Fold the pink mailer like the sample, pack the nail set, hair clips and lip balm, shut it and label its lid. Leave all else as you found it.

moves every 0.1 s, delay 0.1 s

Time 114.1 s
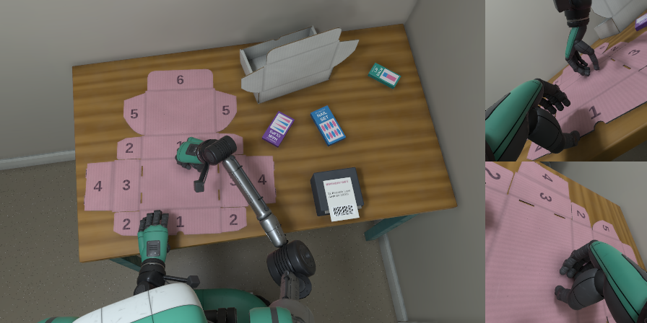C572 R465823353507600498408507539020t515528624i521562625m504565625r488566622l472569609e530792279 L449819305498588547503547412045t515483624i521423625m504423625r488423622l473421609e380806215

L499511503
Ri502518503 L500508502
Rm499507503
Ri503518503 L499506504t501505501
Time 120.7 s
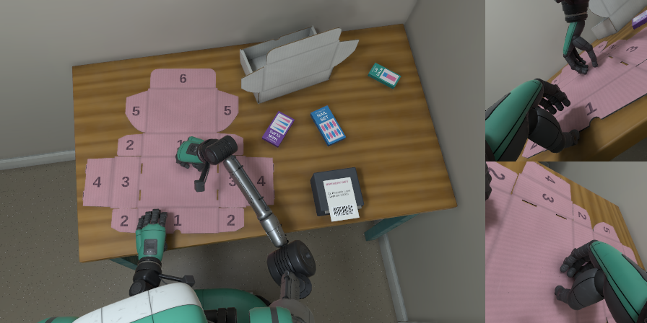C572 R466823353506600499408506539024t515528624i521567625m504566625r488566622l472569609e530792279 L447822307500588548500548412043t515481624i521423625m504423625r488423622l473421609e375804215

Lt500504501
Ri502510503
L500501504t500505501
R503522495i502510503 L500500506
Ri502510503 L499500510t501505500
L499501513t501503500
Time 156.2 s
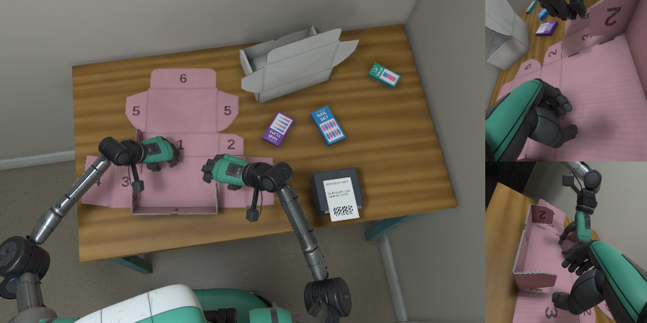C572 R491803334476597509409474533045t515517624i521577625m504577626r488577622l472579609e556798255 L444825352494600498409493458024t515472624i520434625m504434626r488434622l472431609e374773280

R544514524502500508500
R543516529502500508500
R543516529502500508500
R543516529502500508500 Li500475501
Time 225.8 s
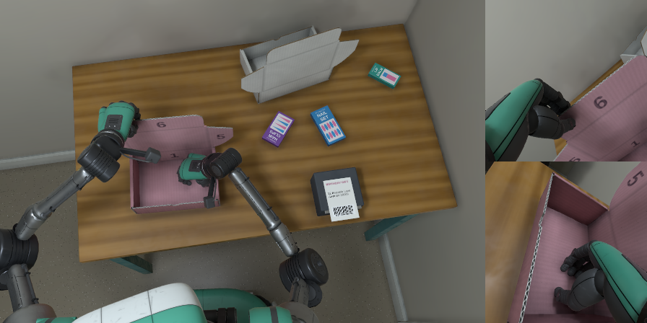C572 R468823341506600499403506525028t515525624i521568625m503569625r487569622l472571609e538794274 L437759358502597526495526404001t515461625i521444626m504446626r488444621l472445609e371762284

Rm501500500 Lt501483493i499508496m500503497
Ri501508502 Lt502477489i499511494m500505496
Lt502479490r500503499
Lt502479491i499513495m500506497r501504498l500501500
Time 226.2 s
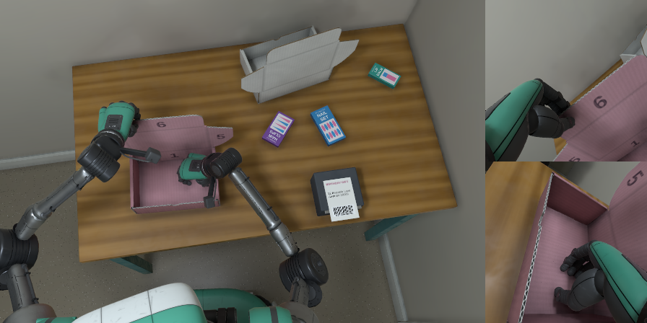C572 R468823341506600499404506526028t515525624i521568625m504569625r487569622l472571609e538794274 L437759358502597526495526403000t516458624i521445625m504446625r487448622l472448609e371762284

hold
Lt502480492
hold
hold
Ri500508502 L500500503
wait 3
L500502497508500500500e490503492
L501503491516500500500
L501505488519500500500
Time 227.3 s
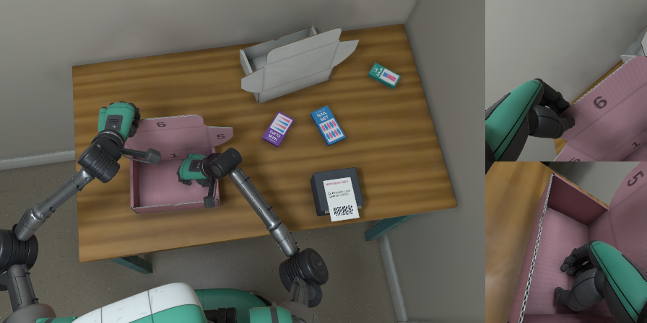C572 R468823341506600499403506525028t515525624i521568625m504569625r487569622l472571609e538794274 L437759357502595530495530405000t515459624i520445625m504447625r488448622l472449609e370763283

L500506489519500500500
L500508490519499499500
L500510491519499499500
Ri501508502 L500512491518500499500
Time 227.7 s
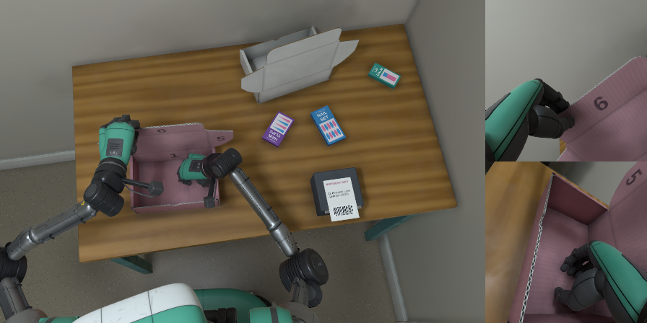C572 R468823341506600499403506525028t515525624i521569625m504569625r487569622l472571609e538794274 L438760351503581559496559419000t515459624i521445625m503446625r488447622l472449609e361770272

L500514492518500500500e489513477
L500518492518499500500e491514477
L500521493518499499500e493516477
Ri502507502 L499525495518499499500e495518477
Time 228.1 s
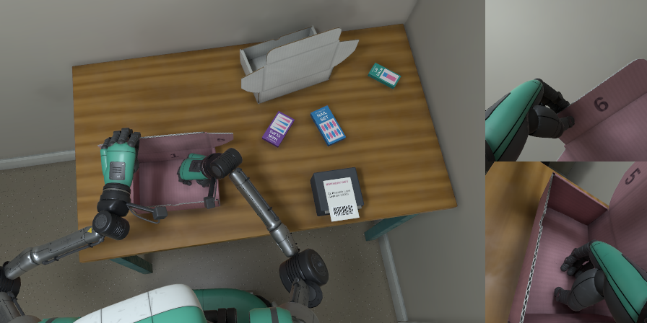C572 R468823341506600499403506525028t515525624i521569625m504569625r487569622l472571609e538794274 L438761347504564577496577436000t515457624i521444626m503445625r488446622l472449609e358774265

L499528497518499499500t501483493m501508497r501507497e498518478
L499530499518499499500e501517481
Ri501506502 L498531500518499499500
L498533503518499499500
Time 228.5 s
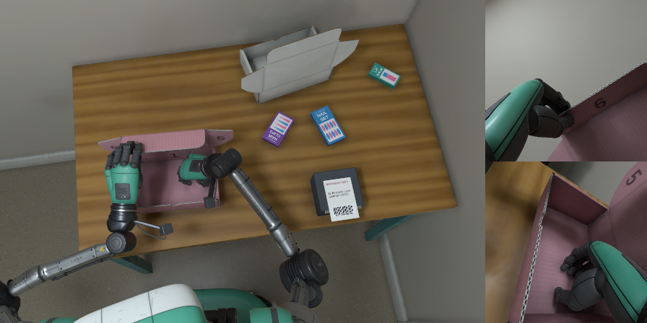C572 R468823341506600499404506526028t515525624i521569625m504569625r487569622l472571609e538794274 L439768343505539592498592461000t515457624i521444626m504445626r487446622l472449609e357781256

L498532505516500499500
L498523505510500499500t502480491i500511496m501507497r501506497
L498515505
hold
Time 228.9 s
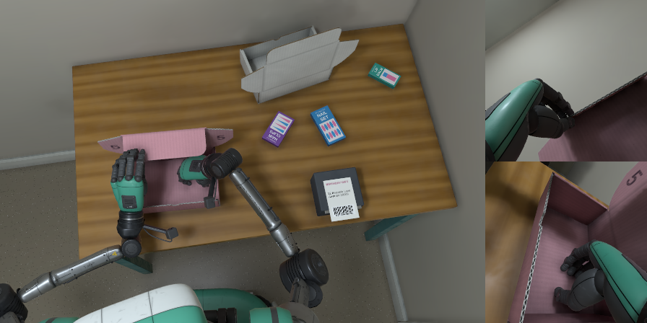C572 R468823341506600499404506526028t515525624i521569625m504569625r487569622l472571609e538794274 L439776343505515599498599485000t515460625i521446625m504444626r488445622l472449609e360786253

Ri501506502
Rt500497500i501509502m500503500r500503500l500503500 L499508506496500500500t501484494i499508497m500506498r500505498
Rt500491500i502516501m500508500r500509500l500508500 L499503506492500500500t500494498i499503499m500502499r500502499
Rt500486500i502524500m500514500r500513500l500513500 L499496505488500499500t500501500i500499500m500499500r500499500
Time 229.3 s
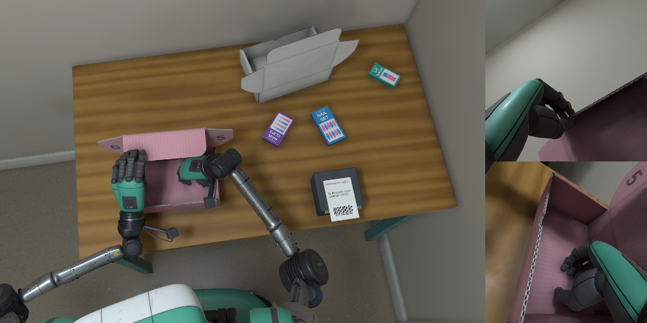C572 R468823341506600499404506526029t515525624i521569625m504569625r487570622l472572609e538794274 L439776343505515599498599485000t515460625i522445625m504444626r488445622l472449609e360786253

Rt500483500i502533499m500515501r500516500l500516499 L499491505486500499500t500501500i500499500r500498500l500498500
Rt500482500i502540497m500521501r500516500l500516498 L499488506485500500500t500502500i500498500m500498500r500498500l500497500
Rt500488500i501541496m499524500r500512500 L499487507484500500500t500502500i500498500m500497500r500498500l500496500
Rt500489499i501543494m499525499 L498487507483500500500t500506500i500495500m500494500r500494500l500494500e496488512
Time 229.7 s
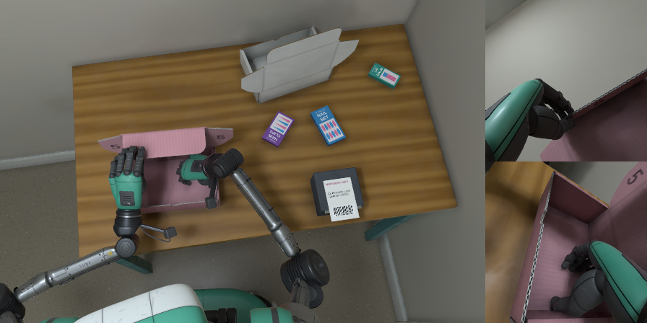C572 R469823341506600499404506526052t515510625i521574625m504580624r487587622l472590609e538794274 L439772343505531595498595469004t515461625i522443626m504442626r487443622l472448609e358784254

Rt500487499i501544492m499521499 L498486507483500501500t500511500i500489499m500489500r500491499l500488500e497486515
R500519498498501495500t500486498i501543490m500513499 L496487507482500501500t500515500i500483499m500487500r500488499l500484500
R498500495498507494500t500485498i501541490m500504500 L485490504482500501500i499487499m500492500r500490500
R496478491498513494500t500486498i500517495m500500502 L471494500481501501500i499496500l501490500
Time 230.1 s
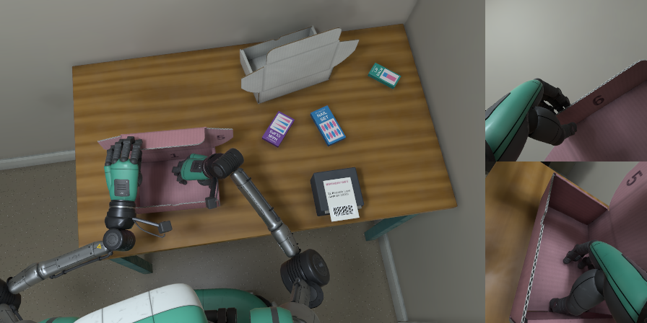C572 R468823340506600499404506527088t515504625i522612620m503603622r487594622l472595607e538795274 L437766344504556582497583444030t515474625i522429625m504430626r487432621l472433609e355777259

R497463490499517496500t500502500i499482506m501496502 L465495497481500500500
R499461491500518498500t501522501i499469510m501489502 L467495496481500500500
R501469493499519499500t502539498i499465507m501485501 L469496497481500501500e481467488
R505475496499519500500t500497500i500491502m500496501 L469500498481500501500
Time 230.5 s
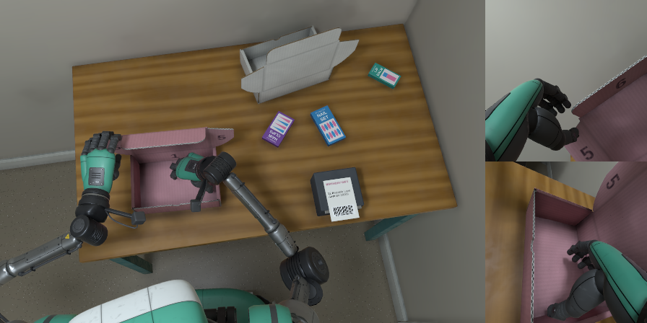C572 R467809336509599495414510549073t516509625i521597625m504598625r487594622l472595607e538794275 L423765343503577564496564423035t515478625i521428625m504428626r487428622l473426609e345763254

R519481497501519501500t499486500i500501499m500497500r500499500l500499500 L468515497483500500500
R534488496503518502500t499478500i500508499m500501500r501500500l501500500 L468531494485500500500
R546491496504518504500 L468538492486500501500
R553493497504517504500l500501500 L467540491487500501500
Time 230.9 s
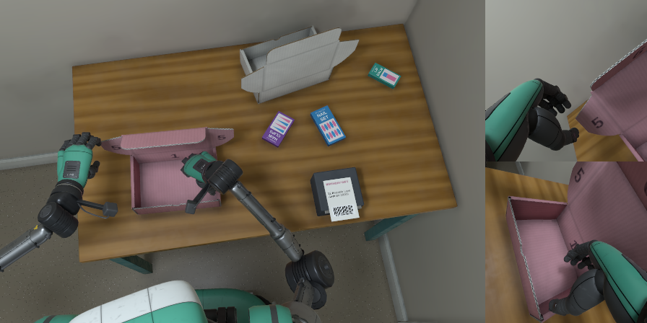C572 R477802335505600496430506571076t515502625i521593626m504593626r488594622l472595607e547795268 L409773341502590544495544410035t515478625i521428625m504428626r487428622l473426609e339754244

R555494502503514503500t500499500 L467540492487500500500
R554494508502511501500 L466541493487500500500
R552494513501510500500e520495487 L466541498487500501500
R549494516500509500500e515495492 L469539502488499501500
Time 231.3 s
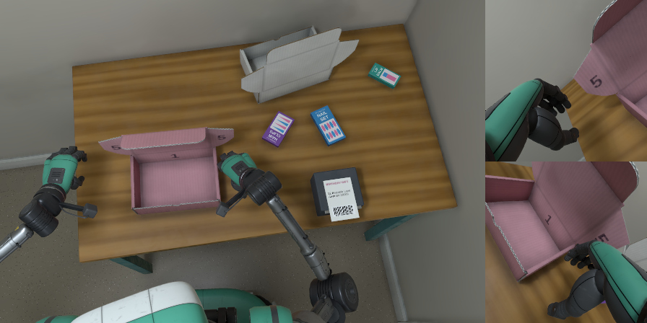C572 R498799336500600500445500583078t515500624i521593626m504593626r488594622l472595607e557794260 L396788337502596528495529404035t515478625i521428625m504428626r487428622l473426609e337748236

R538497518499512500500 L481525502492499500500
R528499519500517500500
R522501519500519500500
R521502519500519500500
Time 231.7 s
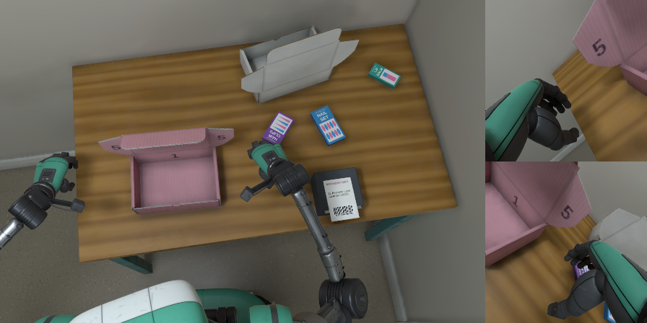C572 R515797343499600500461500592078t515500625i521593626m504593626r488594622l472595607e561792258 L388799337501599517496517402035t515478625i521428625m504428626r487428622l473426609e336748235

R521502520501520500500 L500500500
R521501520501520501500
R521501519501519501500
R521501519500519500500
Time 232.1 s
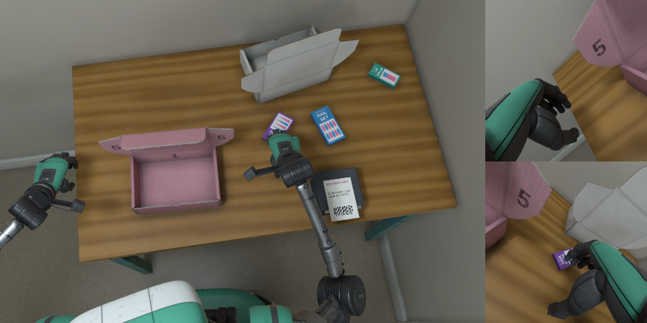C572 R525798352497600501493499600078t515500625i521593626m504593626r488594622l472595607e559792261 L388799337501599517496517402035t515478625i521428625m504428626r487428622l473426609e336748235

R521501519500519500500
R521502519501519500500
R521502519501519501500
R521501519501519501500
